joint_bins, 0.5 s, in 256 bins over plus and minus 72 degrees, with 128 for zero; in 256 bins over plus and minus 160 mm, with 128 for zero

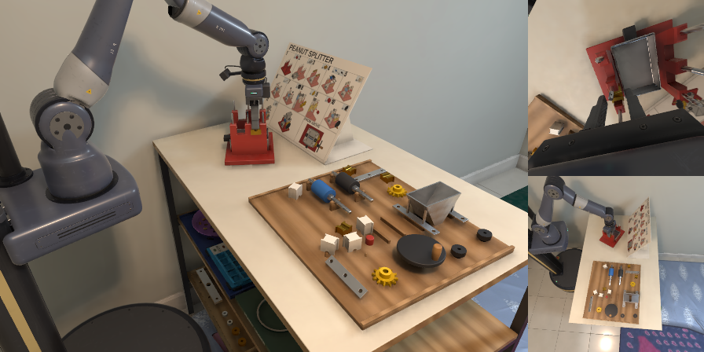R joints 7 43 78 0 59 -148, 553 -56 966, -1 1 -100, 63 77 0, 35. Torso joints 550. Base. Camera -117 -911 1423, 54 67 -51, 76 -65 -3

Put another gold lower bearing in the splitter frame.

128 119 123 128 142 128 80 128 128 128 128
